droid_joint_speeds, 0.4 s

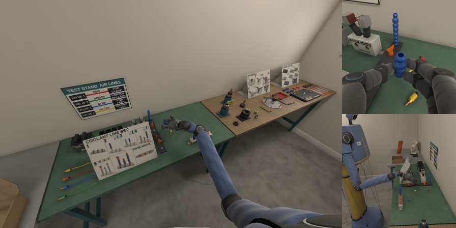R joints 14 12 -10 101 -48 -43 125, 865 -46 1009, 66 51 -54, 59 -81 -4, 16, tips 0 -20 176, 15 19 177, -15 18 177. Torso joints 936. Camera 140 -15 1759, 75 -8 -66, -11 -99 0

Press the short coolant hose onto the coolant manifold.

[-0.10, 0.23, 0.27, 0.23, -0.33, 0.11, 0.31, 0.99, 0.000, 0.000, 0.000, 0.000, 0.000, 0.000, 0.000, 0.000, 0.000, 0.000]
